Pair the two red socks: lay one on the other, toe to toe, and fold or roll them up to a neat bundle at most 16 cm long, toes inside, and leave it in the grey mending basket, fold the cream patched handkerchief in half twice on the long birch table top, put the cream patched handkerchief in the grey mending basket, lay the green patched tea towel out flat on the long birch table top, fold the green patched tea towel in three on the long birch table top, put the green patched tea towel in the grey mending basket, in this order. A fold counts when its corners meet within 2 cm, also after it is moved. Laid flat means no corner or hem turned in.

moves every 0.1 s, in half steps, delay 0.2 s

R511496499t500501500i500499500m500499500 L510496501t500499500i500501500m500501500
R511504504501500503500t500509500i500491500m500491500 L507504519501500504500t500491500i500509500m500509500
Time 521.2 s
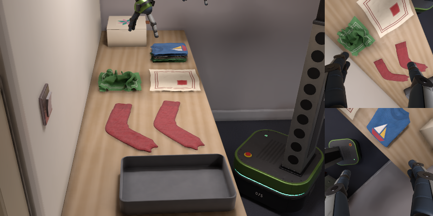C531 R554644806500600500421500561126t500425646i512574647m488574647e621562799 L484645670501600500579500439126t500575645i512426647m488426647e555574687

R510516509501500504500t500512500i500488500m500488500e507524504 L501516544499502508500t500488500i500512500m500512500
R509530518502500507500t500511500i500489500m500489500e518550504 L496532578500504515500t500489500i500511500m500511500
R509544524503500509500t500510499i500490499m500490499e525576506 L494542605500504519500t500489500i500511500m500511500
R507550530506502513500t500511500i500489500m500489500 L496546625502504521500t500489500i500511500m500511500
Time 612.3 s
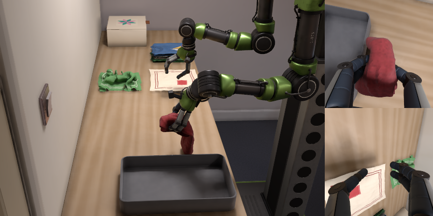C531 R519695663448585498415448492050t500466646i512533646m488533646e618648654 L516689540455589493484500599020t500519645i512482646m488481646e627648547

hold
hold
hold
hold
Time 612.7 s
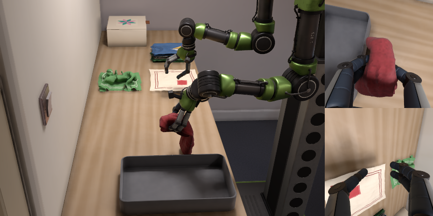C531 R519695663448585498415448492050t500466646i512533646m488533646e618648654 L516689540456589493484500599020t500519645i512482646m488481646e627648547

hold
hold
hold
hold
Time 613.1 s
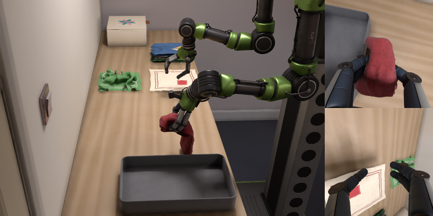C531 R519695663448585498415448492050t500466646i512533646m488533646e618648654 L516689540455589493484500599020t500519645i512482646m488481646e627648547

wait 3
L494484497498502501500
L484468493498504501500
L468444482499508503500
L452430470499512503500
L435436450500512504500
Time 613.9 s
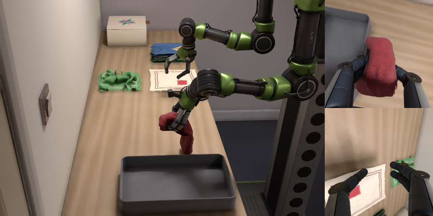C531 R519695663448585498415448492050t500466646i512533646m488533646e618648654 L515687540455589493485500599020t500519645i512482646m488481646e625648547

L425452433
L418472416499504503500
L414484407
L412492403498500504500
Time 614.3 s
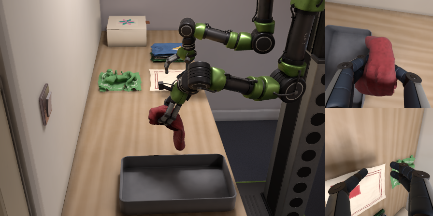C531 R519695663448585498415448492050t500466646i512533646m488533646e618648654 L505677533453588496492500600020t500519645i512482646m488481646e612648543

L414494402
L412494403
L412496403499500503500
L411498401500500504500
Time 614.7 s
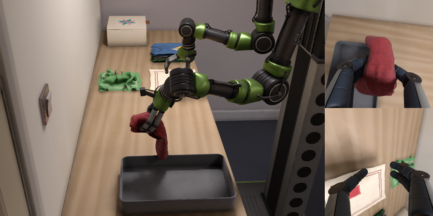C531 R519695663448585498415448492050t500466646i512533646m488533646e618648654 L490676516452588496492501600020t500519645i512482646m488481646e595646535

L414504402499500505500
L420512403499500505500
L429524412499500505500
L445540430499498505500
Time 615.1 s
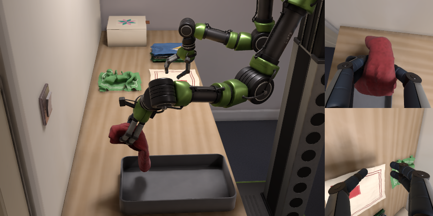C531 R519695663448585498415448492050t500466646i512533646m488533646e618648654 L474676500450587496492500600020t500519645i512482646m488481646e579639525

L463552452499498505500
L482552473
L494540490
L499524498
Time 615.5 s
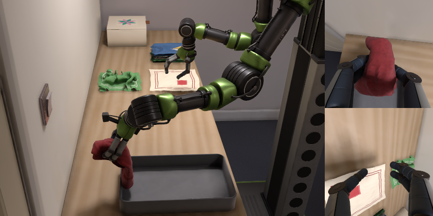C531 R519695663448585498415448492050t500466646i512533646m488533646e619648654 L463682486448585496492500600020t500519645i512482646m488481646e568630516

hold
hold
hold
hold
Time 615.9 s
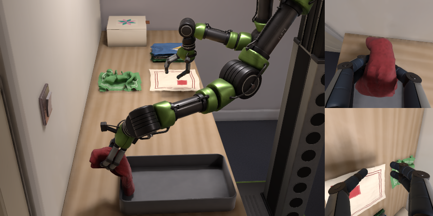C531 R519695663448585498415448492050t500466646i512533646m488533646e619648654 L462688485447585495492501600020t500519645i512482646m488481646e566628514

hold
L504496502
hold
hold
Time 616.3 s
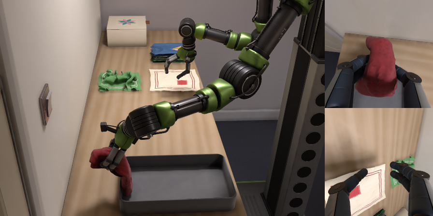C531 R519695663448585498415448492050t500466646i512533646m488533646e619648654 L462688485447585495492501600020t500519645i512482646m488481646e566628514

hold
L501496502
hold
hold
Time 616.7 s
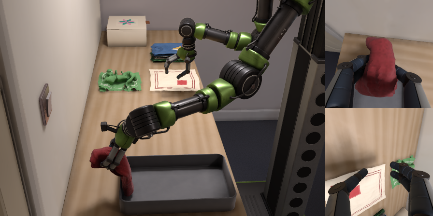C531 R519695663448585498415448492050t500466646i512533646m488533646e619648654 L462688485447585495492501600020t500519645i512482646m488481646e566629514

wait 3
L507504500500502500500
L513510502
L524522502502502499500
L536528502
L550534503501500497500
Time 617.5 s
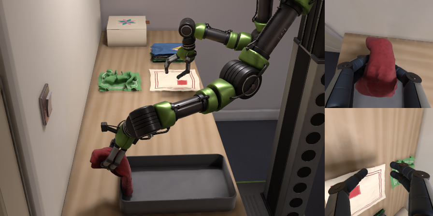C531 R519695663448585498415448492050t500466646i512533646m488533646e619648654 L462688485447585495492501600020t500519645i512482646m488481646e567629514

L560536504501500495500
L567538507500500493500
L567540507500500493500
L568544509500500493500
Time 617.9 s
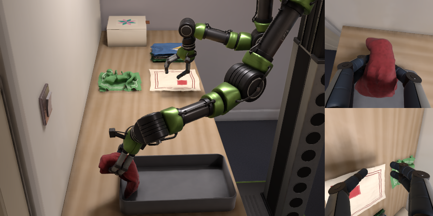C531 R519695663448585498415448492050t500466646i512533646m488533646e619648654 L470694485449586496493500600020t500519645i512482646m488481646e572632516

L565546508500500493500
L562550507
L555552507
L548552506
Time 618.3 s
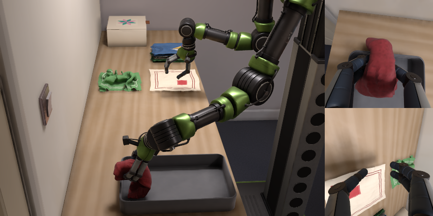C531 R519695663448585498415448492050t500466646i512533646m488533646e619648654 L481702486452588497493500600020t500519645i512482646m488481646e579637519

L538550505t500501500
L530542503t500509502i500491502m500491502
L520532502t500526502i500474502m500474502
L513518502t500535500i500468501m500467501
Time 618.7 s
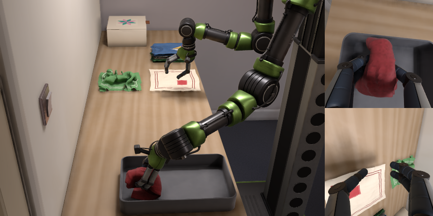C531 R519695663448585498415448492050t500466646i512533646m488533646e618648654 L489711487453588497493500600020t500520645i512482646m488481646e584640521

Lt500529499i500469499m500470499
Lt500517498m500482498
hold
Li500496499
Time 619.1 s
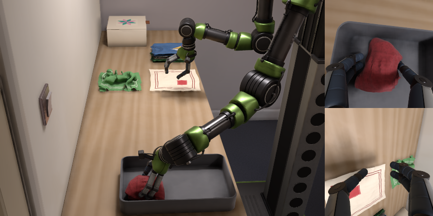C531 R519695663448585498415448492050t500466646i512533646m488533646e618648654 L492715487453588497493500600081t500551647i512453648m488452648e585640521

hold
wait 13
L503496501
L503492501
L504484502
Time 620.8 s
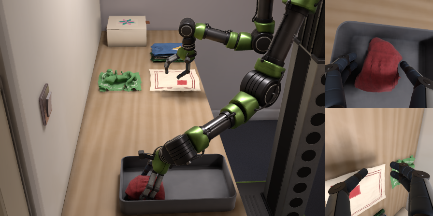C531 R519695663448585498415448492050t500466646i512533646m488533646e618648654 L492715487453588497493500600097t500558646i512443647m488443647e585640521

L506468503
L511450503
L518432508
L526420512
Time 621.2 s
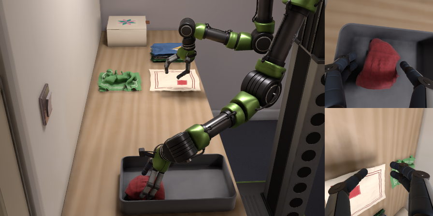C531 R519695663448585498415448492050t500466646i512533646m488533646e618648654 L492712487453588497493500600097t500558646i512443647m488443647e586641522

L535414519
L538412521
L536426521
L526446517
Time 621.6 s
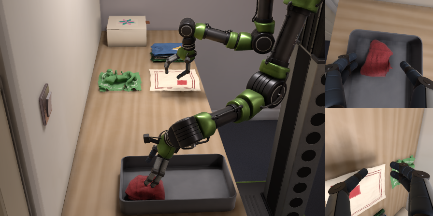C531 R519695663448585498415448492050t500466646i512533646m488533646e618648654 L496699489453588497493500600097t500558646i512443647m488443647e592643526

L515470510
hold
hold
hold
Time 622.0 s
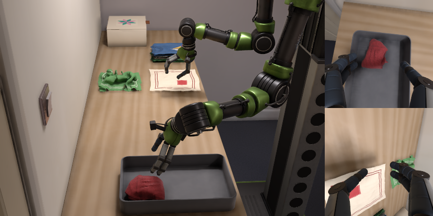C531 R519695663448585498415448492050t500466646i512533646m488533646e618648654 L501690492453588497493500600097t500558646i512443647m488443647e596645529

L503498501
hold
L503502501t500509500i500491500m500491500
L502510499497500499500t500510500i500490500m500490500
L502524499492500498500
L499540498486500496500
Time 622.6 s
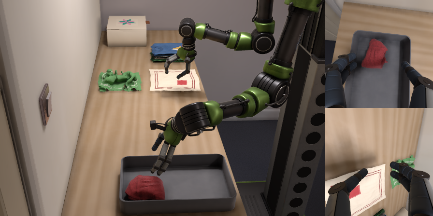C531 R519695663448585498415448492050t500466646i512533646m488533646e618648654 L501690492453588497493500600106t500562646i512439647m488439647e596645529

L499550498484500496500
L500556496484500496500
L500560496484500496500
L500562496486500496500
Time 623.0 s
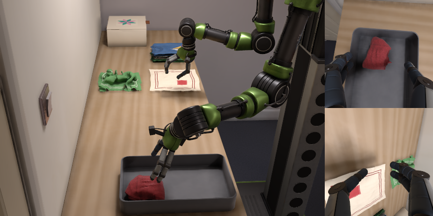C531 R519695663448585498415448492050t500466646i512533646m488533646e618648654 L500697491455589490493507599117t500568646i512433647m488434647e596645530

L499564498489500497500
L499566498
L500560500t500492500i500508500m500508500
L500550500t500488500i500511500m500511500
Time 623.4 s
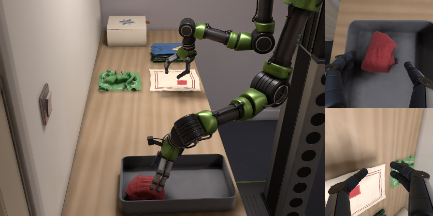C531 R519695663448585498415448492050t500466646i512533646m488533646e618648654 L500708490457589483493515599117t500568646i512433647m488434647e596645531

L502536499t500489500i500511500m500511500
L501520497t500489500i500511500m500511500
L502508496t500489500i500511500m500511500
L501502495t500489500i500511500m500511500
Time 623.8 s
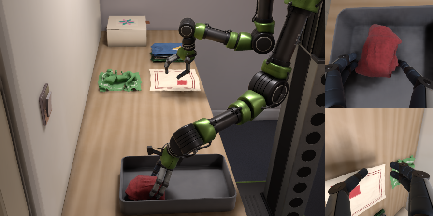C531 R519695663448585498415448492050t500466646i512533646m488533646e618648654 L500717490457589483493516599095t500557646i512444647m488444647e595645530

Lt500496500i500503500m500503500
L501500495t500485498i500511499m500512499
L502500496t500475496i500519498m500520498
L502500496t500472494i500523497m500523497
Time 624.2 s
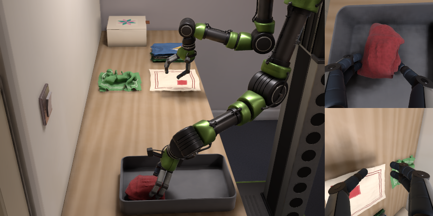C531 R519695663448585498415448492050t500466646i512533646m488533646e618648654 L500718489457589483493516599075t500546646i512454647m488454647e594645529

L502500496t500480495i500519497m500519497
L501498495t500491499i500511499m500512499
L501498495t500498502m500506500
L501498495t500502503i500502501m500503501
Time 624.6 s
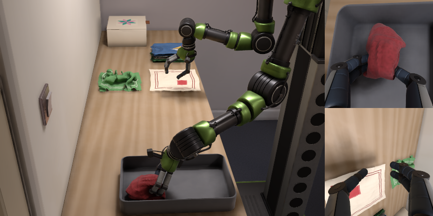C531 R519695663448585498415448492050t500466646i512533646m488533646e618648654 L500718488457589483493516599025t500519641i512477644m488476644e594644529

L504500495i500500501
L503500494t500502501i500500501
Lt500501501m500501500
L501500495t500501501i500499501
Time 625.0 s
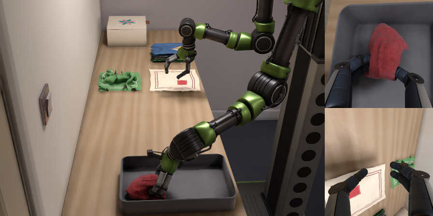C531 R519695663448585498415448492050t500466646i512533646m488533646e618648654 L500718487457589483493516599025t500521644i512479645m488478646e593644528

L502500496t500501501m500499501
L502500496
L502498499
L500496504
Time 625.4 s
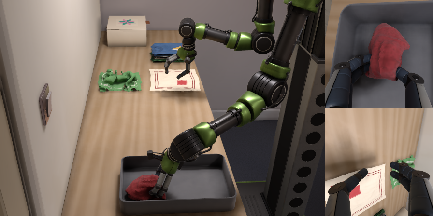C531 R519695663448585498415448492050t500466646i512533646m488533646e618648654 L500718486457589483493516599028t500523645i512478646m488478646e593644528

L501494509t500503501i500497501m500498500
L501494513t500514502i500487502m500488501
L502490511t500525501i500475501m500476501
L501484509t500526499i500474499m500474499
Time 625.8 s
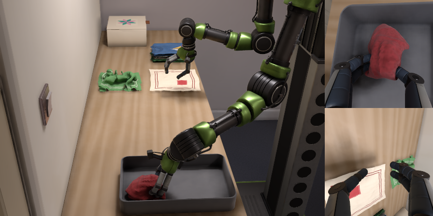C531 R519695663448585498415448492050t500466646i512533646m488533646e618648654 L500718487457589483493516599031t500525645i512476647m488476647e593644528

L502470508t500520499m500481499
L504452507t500509499
L509432511503500501500
L512418521506500503500
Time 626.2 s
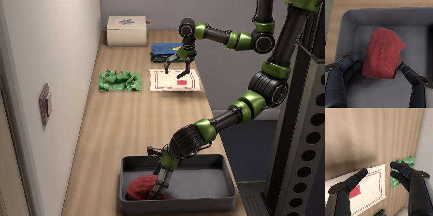C531 R519695663448585498415448492050t500466646i512533646m488533646e618648654 L500715488457589483493516599084t500552646i512450647m488450647e594645529

L519412535514500504500
L523408551519500505500
L525416555522500506500
L522434550519500505500
